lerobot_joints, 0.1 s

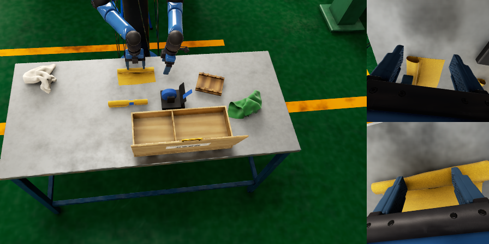R joints -27 0 96 0 -97 31, 398 -51 894, 0 0 -100, 7 100 0, 78. L joints -9 3 99 12 -101 -82, 446 110 933, -2 -20 -98, 100 -7 0, 80. Torso joints 816. Base. Camera 1534 -88 2312, -46 15 -88, 18 98 8
{"right_j1.pos": -27.5, "right_j2.pos": 0.2, "right_j3.pos": 96.4, "right_j4.pos": -0.3, "right_j5.pos": -96.5, "right_j6.pos": 31.2, "right_grip.pos": 83, "left_j1.pos": -9.2, "left_j2.pos": 3.1, "left_j3.pos": 99.2, "left_j4.pos": 12.0, "left_j5.pos": -101.1, "left_j6.pos": -82.4, "left_grip.pos": 85, "t1.pos": 816.1, "forward.pos": 0.0, "left.pos": 0.0, "turn_left.pos": 0.0}

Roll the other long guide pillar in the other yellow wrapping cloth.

{"right_j1.pos": -26.7, "right_j2.pos": 1.1, "right_j3.pos": 94.9, "right_j4.pos": -0.1, "right_j5.pos": -96.1, "right_j6.pos": 30.5, "right_grip.pos": 83, "left_j1.pos": -9.2, "left_j2.pos": 3.2, "left_j3.pos": 99.0, "left_j4.pos": 12.0, "left_j5.pos": -101.1, "left_j6.pos": -82.4, "left_grip.pos": 85, "t1.pos": 815.9, "forward.pos": 0.0, "left.pos": 0.1, "turn_left.pos": 0.0}
